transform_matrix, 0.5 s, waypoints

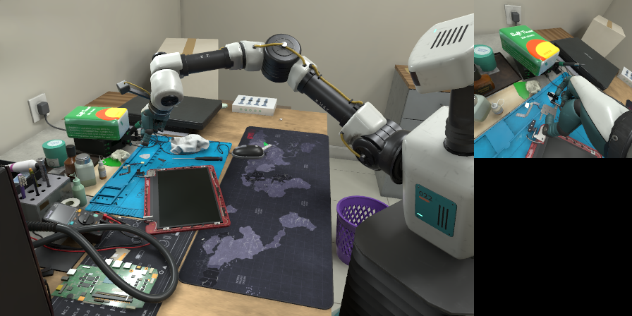R 524 -663 89, 28 -8 -96, -32 -95 -2, 29, tips 17 17 107, 17 77 108, 6 44 64, -10 41 57, -22 42 52. Camera 834 280 560, -49 -73 -47, -84 55 3
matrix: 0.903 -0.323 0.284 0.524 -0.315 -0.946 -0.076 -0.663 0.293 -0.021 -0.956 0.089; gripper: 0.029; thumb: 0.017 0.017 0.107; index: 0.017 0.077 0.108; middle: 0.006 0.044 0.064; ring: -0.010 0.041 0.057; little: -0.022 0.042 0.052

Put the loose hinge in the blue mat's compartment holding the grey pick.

matrix: 0.775 -0.621 0.115 0.504 -0.615 -0.784 -0.089 -0.719 0.146 -0.001 -0.989 0.051; gripper: 0.013; thumb: 0.017 0.022 0.106; index: 0.017 0.073 0.106; ring: -0.010 0.042 0.057
